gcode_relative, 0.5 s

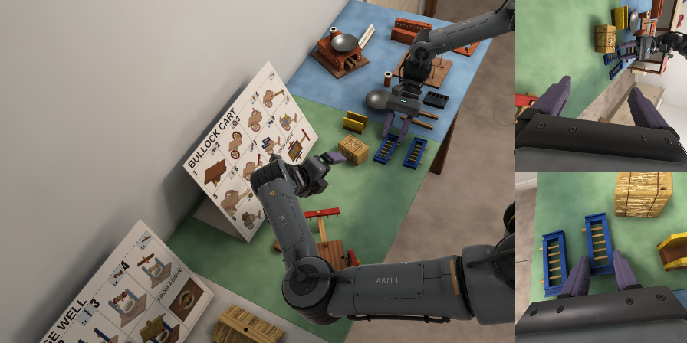R 440 -347 21, 1 71 -71, 100 -2 0, 40. L 505 -45 160, -17 -76 -63, -35 -56 75, 93. Base. Camera 141 681 1234, 39 -48 -79, -85 -51 -12

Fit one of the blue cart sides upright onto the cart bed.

T1 G91 G1 X10.4 Y34.0 Z48.5 A7.0 B-7.0 C5.1 S0.0
T2 G91 G1 X0.0 Y0.0 Z0.0 A0.0 B0.0 C0.0 S92.2
